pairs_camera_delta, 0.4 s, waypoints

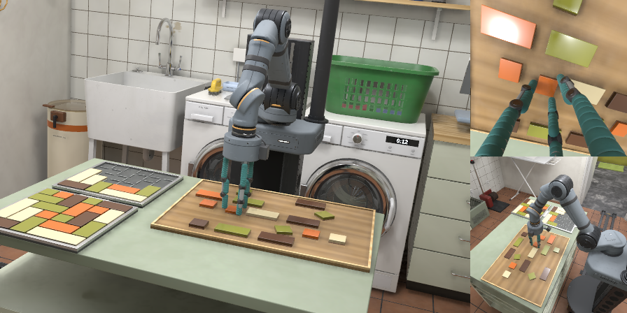R 3 134 1517, -10 96 27, 71 -13 69, 48. Camera 573, 9 -96 -27

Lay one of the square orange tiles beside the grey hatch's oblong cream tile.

position x=-7 y=-19 z=-2 rotation rx=+0.0 ry=+2.2 rz=+0.3 grip=-9
